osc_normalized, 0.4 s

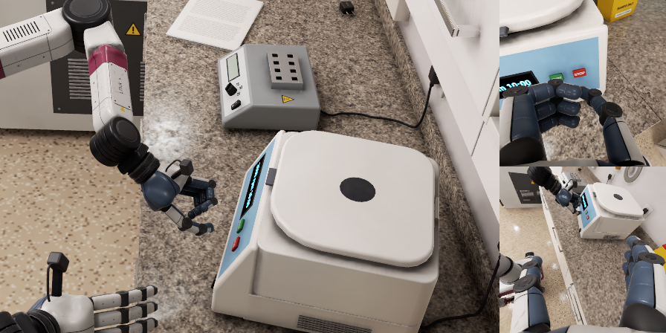R 419 -332 366, 44 73 -52, 90 -33 29, 126, tips 0 -75 145, 23 74 147, 0 74 147, -23 74 147. L 593 17 175, 74 -32 -59, -48 -87 -13, 0, tips 0 0 145, 23 -11 109, 0 -11 109, -23 -11 109. Camera 480 -1095 1293, 12 75 -65, 99 -7 10

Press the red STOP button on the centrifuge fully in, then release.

[0.000, 0.000, 0.000, 0.000, 0.000, 0.000, -1.00, 0.000, 0.000, 0.000, 0.000, 0.000, 0.000, 0.000, 0.000, 0.000, 0.000, 0.000, 0.000, 0.085, -0.039, -0.046, 0.010, -0.002, 0.015, 1.00, 0.000, 0.000, 0.000, 0.000, 0.000, 0.000, 0.000, 0.000, 0.000, 0.000, 0.000, 0.000]
